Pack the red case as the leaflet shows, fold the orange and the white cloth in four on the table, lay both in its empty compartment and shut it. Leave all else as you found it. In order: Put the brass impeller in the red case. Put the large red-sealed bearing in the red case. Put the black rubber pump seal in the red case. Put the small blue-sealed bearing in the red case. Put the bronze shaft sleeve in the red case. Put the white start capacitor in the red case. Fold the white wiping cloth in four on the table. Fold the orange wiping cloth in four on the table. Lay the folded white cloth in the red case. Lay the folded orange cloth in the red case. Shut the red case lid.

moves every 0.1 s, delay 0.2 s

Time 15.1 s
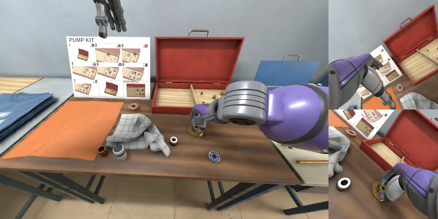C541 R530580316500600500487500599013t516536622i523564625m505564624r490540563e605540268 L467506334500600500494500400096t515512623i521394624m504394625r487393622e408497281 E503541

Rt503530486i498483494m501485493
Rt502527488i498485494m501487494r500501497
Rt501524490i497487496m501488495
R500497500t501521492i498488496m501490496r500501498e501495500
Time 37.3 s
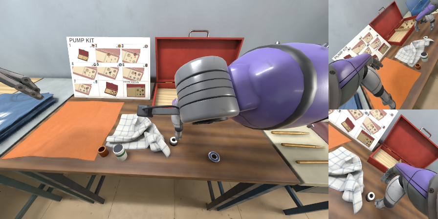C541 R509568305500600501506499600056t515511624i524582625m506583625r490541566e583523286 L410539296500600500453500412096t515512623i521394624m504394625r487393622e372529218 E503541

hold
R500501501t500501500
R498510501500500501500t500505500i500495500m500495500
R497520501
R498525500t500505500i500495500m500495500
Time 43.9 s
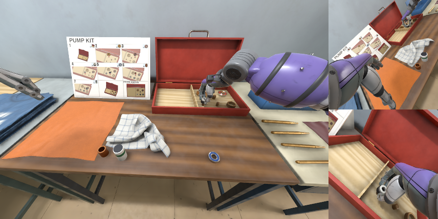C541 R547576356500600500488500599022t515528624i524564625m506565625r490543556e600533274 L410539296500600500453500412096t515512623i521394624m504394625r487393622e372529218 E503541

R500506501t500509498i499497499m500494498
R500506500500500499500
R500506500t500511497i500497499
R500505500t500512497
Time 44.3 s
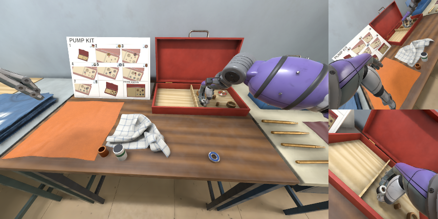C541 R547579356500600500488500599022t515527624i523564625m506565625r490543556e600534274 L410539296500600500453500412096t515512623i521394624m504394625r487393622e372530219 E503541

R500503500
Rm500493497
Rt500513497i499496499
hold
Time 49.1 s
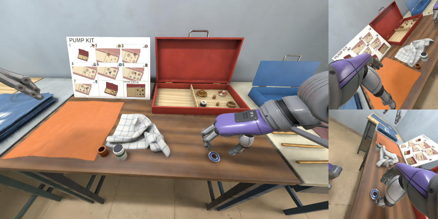C541 R539571290500600500408500539046t515517624i524578625m506578625r490540566e621531239 L410539296500600500453500412096t515512623i521394624m504394625r487393622e372529219 E503541

R499522500
R500517500
R500512500500500500500
R500507499
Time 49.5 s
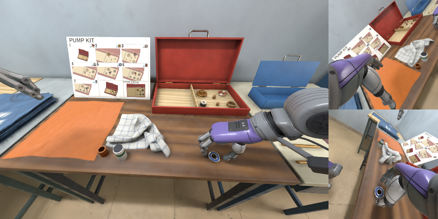C541 R538580290500600500408500539046t515517624i524578625m506578625r490540566e621533239 L410539296500600500453500412096t515512623i521394624m504394625r487393622e372529218 E503541

hold
R500500500
Rt500499500
hold
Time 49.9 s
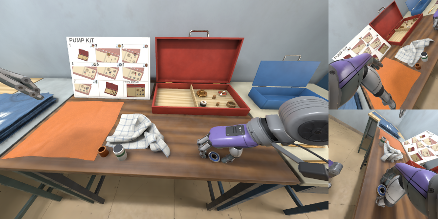C541 R538583290500600500408500539046t515516624i524578625m506578625r490540566e621534239 L410539296500600500453500412096t515512623i521394624m504394625r487393622e372529219 E503541

hold
Rt500506500i500495500m500495500
Rt500511500i500490500m500489500
Rt500507499i499498500m500497500
Rt502523494i499490498m500490497r500500498
Rt504537486i498482495m499483493r500500497
Rt504538483i498479494m499479492r500500497
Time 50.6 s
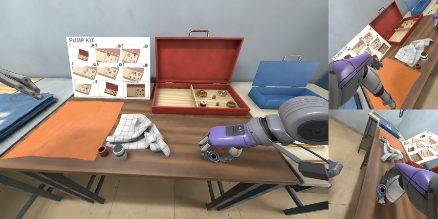C541 R538583290500600500408500539032t515525624i524571625m506571625r490540566e621534239 L410539296500600500453500412096t515512623i521394624m504394625r487393622e372529219 E503541

Rr500500497
Rt503531488i498484496m500482494r500500497
Rt502523492i498488497m500486495r500500497
Rt501520494i498490498m500488496r500500497
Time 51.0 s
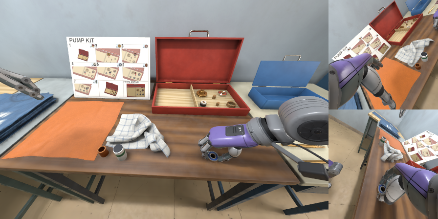C541 R538583290500600500408500539025t516529623i524569625m505570625r490540562e621534239 L410539296500600500453500412096t515512623i521394624m504394625r487393622e372529219 E503541

Rt500516495i499492498m500491497r500501497
R500490500500501500500t500512497i499494499m500493498
R500471500500503500500t500511497i500495499r500501498
R502458504500504500500r500501499
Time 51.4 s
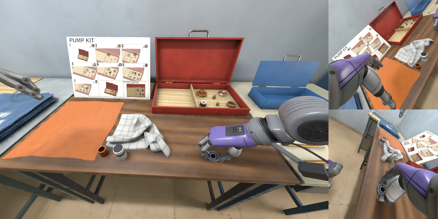C541 R538583290500600500408500539027t515527624i523569625m506570625r490541558e621534239 L410539296500600500453500412096t515512623i521394624m504394625r487393622e372529219 E503541

R504454511500505500500t500513497i499494499e499486506
R508464522500506500500t501517495i499492498m500491497r500501499e496486511
R514480535499507500500t501516495i499493498
R518493544499507500500
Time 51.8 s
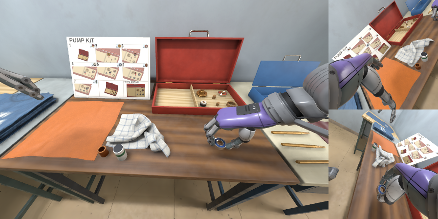C541 R539565293500600500411500545027t515527624i524569625m506570625r490542556e621530240 L410539296500600500453500412096t515512623i521394624m504394625r487393622e372529219 E503541

R519499546500506500500t501517495
R519500547501506500500t501521494i499491498m500489496
R518500547501506499500t502524492i499489497m500487495
R519501548501505499500t502526491i498488497m500486495
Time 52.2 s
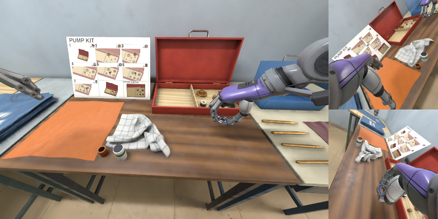C541 R547562312499600499416500554027t515527624i524569625m506570625r490543556e618529247 L410539296500600500453500412096t515512623i521394624m504394625r487393622e372529218 E503541

R519501547501505500500t502525491e488499522
R519502547501506500500e487497522
R518502546501507499500t502524492i499489497m499487495
R517504542501506499500
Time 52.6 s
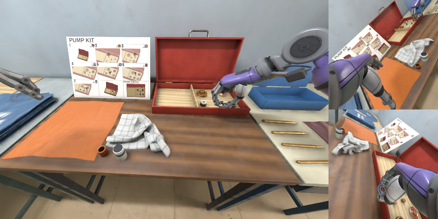C541 R556562333499600499420500561026t515528624i523568625m506570625r490543556e614529257 L410538296500600500453500412096t515512623i521394624m504394625r487393622e372529218 E503541

R515506537501504499500t502522493i499490497m500488496
R512507529501503499500t502521493
R508506522501503500500t502520494i499491498
R505504513m499489496
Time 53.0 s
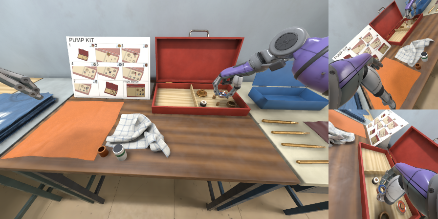C541 R563564350500600499425500566026t515527624i524568625m506570625r490543556e606529267 L410538296500600500453500412096t515512623i521394624m504394625r487393622e372529219 E503541

R502502506t501516495i499493498m499491497
Rt501514496i499494498m500492497
R500500500500500499500t501512497i499495499m500493498
Rt501515496i499494498m500492497
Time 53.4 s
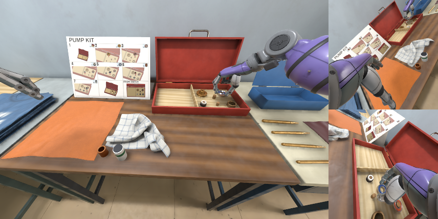C541 R565565355499600500427500568027t515527624i524568625m506570625r490543556e603530271 L410538296500600500453500412096t515512623i521394624m504394625r487393622e372529219 E503541

Rt501517495i499493498m500491497
R500505499t501518495i499491498m500489497
R501514498t502519495
R502519498501500500500t502520494
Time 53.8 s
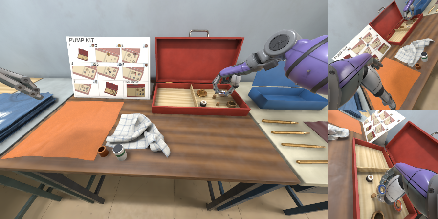C541 R565565355500600500427500568027t515527624i524568625m506570625r490543556e603530271 L410538296500600500453500412096t515512623i521394624m504394625r487393622e372529219 E503541

R501519499
R500514500t501518495
R500510500
R500505500t501517495i498493498m500490496e501499498
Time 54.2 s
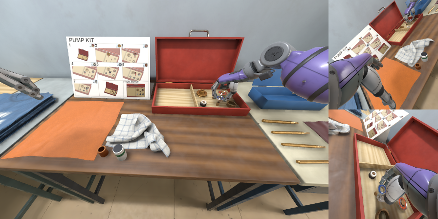C541 R565573354500600500427500568027t515527624i524568625m506570625r490543556e604533269 L410538296500600500453500412096t515512623i521394624m504394625r487393622e372529219 E503541

hold
Rt501516496m500491497
R500500500
Rt502517495
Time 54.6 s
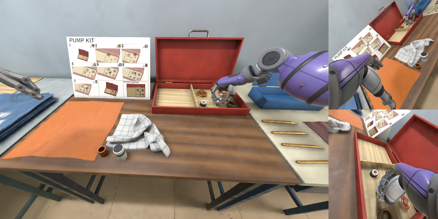C541 R565575354500600501427500568027t515527624i523568625m507570625r490543556e604534269 L410539296500600500453500412096t515512623i521394624m504394625r487393622e372529219 E503541

R500501500m499491497
R500504500
R500505500499500500500
R500505500
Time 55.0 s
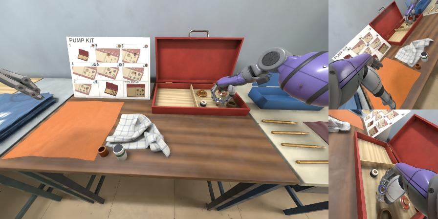C541 R565576354500600501427500568027t516527624i523568625m506569625r490543556e604534269 L410539296500600500453500412096t515512623i521394624m504394625r487393622e372529219 E503541

R500506500t501518495i499492498m500490497
R500506500
R500505500
R500505500
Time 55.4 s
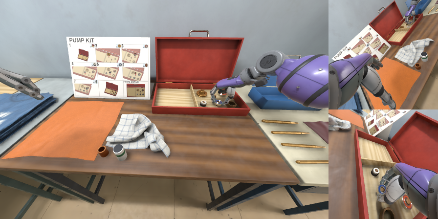C541 R565578354500600499427500568027t516527624i523568625m506569625r490543556e604535269 L410539296500600500453500412096t515512623i521394624m504394625r487393622e372529219 E503541

R500506500
R500506500
R500505500
hold
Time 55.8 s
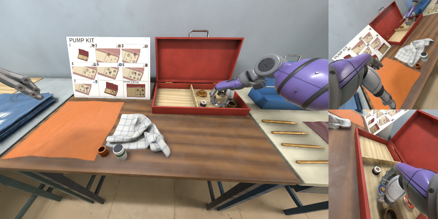C541 R565581354500600500427500568027t516527624i523568625m506569625r490543556e604536269 L410539296500600500453500412096t515512623i521394624m504394625r487393622e372529219 E503541

Rt500520494i499491498
Rt501523493i499490498m500488496
Rt501525491i499489497m500487495
R500500500
hold
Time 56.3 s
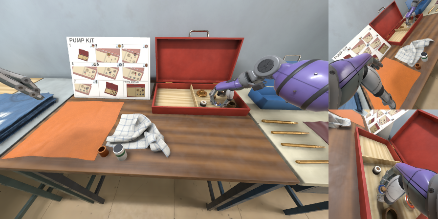C541 R565581354500600500427500568026t516527624i523568625m506569625r490543556e604537269 L410539296500600500453500412096t515512623i521394624m504394625r487393622e372529219 E503541

Rt501524492
hold
Rt500518495i499492498m500491497
Rt500505499i500498500m500497500
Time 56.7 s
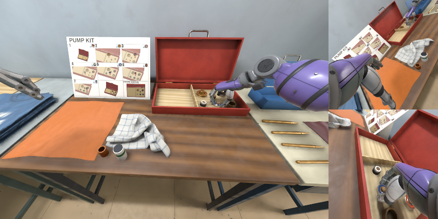C541 R565581354500600500427500568026t515527624i523568625m506569625r490543556e604537269 L410539296500600500453500412096t515512623i521394624m504394625r487393622e372529219 E503541

Rt500499500i500501500m500501500
Ri500502500m500501500
Rt500499500i500502500m500502500
Rt500498500i500502500m500502500
Rt500493500i500506500m500507500r500499502
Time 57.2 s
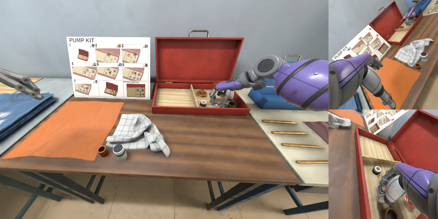C541 R565581354500600500427500568030t515525624i524570625m506571625r490543556e604537269 L410539296500600500453500412096t515512623i521394624m504394625r487393622e372529219 E503541

Rt500493500i500505500m500508500r500499505
Rt500495500m500507500r500497506
Ri500501500m500505500r500498506
Ri500501500r500499505
Rm500501500
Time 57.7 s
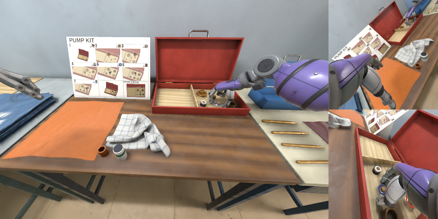C541 R565581354500600500427500568044t515518624i524575625m506578625r490541560e604537269 L410539296500600500453500412096t515512623i521394624m504394625r487393622e372529219 E503541

Rr500501502
Rm500499500
R501500501r500500501
Rm500498501
R500500500m500498501
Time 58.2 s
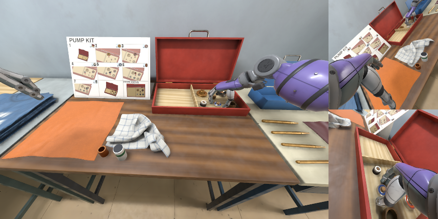C541 R565581354500600500427500568046t515517624i524576625m506580625r490540566e604537269 L410539296500600500453500412096t515512623i521394624m504394625r487393622e372529219 E503541

hold
Rm500498500
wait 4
R500481499
R497462498
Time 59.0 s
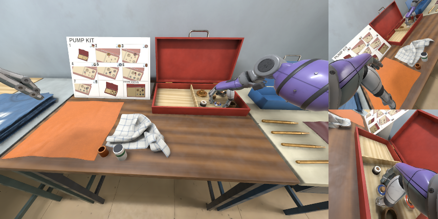C541 R565581354500600500427500568044t515517624i524576625m506578626r490540566e604537269 L410539296500600500453500412096t515512623i521394624m504394625r487393622e372529219 E503541

R491454496m500499500
R483457492
R471469485e501485499
R461484479e502490498
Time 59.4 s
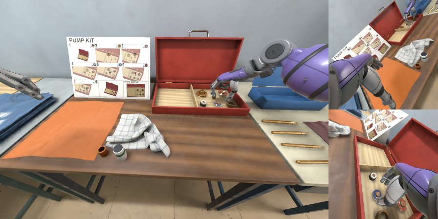C541 R563568353500600500427500568044t515517624i524576625m506577626r490540566e604532270 L410539296500600500453500412096t515512623i521394624m504394625r487393622e372529219 E503541

R457494477e500495500
R454499476e498497502
R453500475500500501500e497497503
R454500476
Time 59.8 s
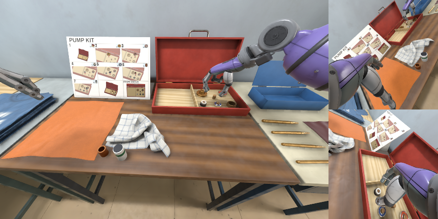C541 R548559345501600500427501568044t515517624i524576625m506576626r490540566e604527269 L410538296500600500453500412096t515512623i521394624m504394625r487393622e372529219 E503541

R454499476
R454499476
R454500476
R454500476e481494516
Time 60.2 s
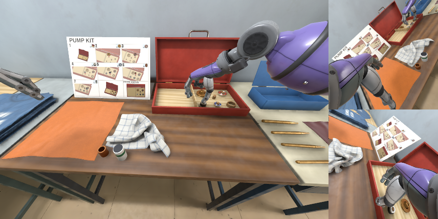C541 R527559335500600500427500568044t515517624i524576625m506576626r490540566e601526272 L410539296500600500453500412096t515512623i521394624m504394625r487393622e372529219 E503541

R454500476e480492516
R454500476e474492518
R454499476e473494518
R454499475e468491518
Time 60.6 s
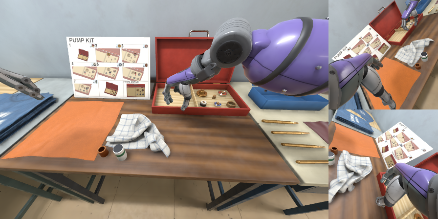C541 R507559324500600500427500568044t515517624i524576625m506576626r490540566e593523279 L410539296500600500453500412096t515512623i521394624m504394625r487393622e372529219 E503541

R454500475
R454500476
R453500476
R455500476
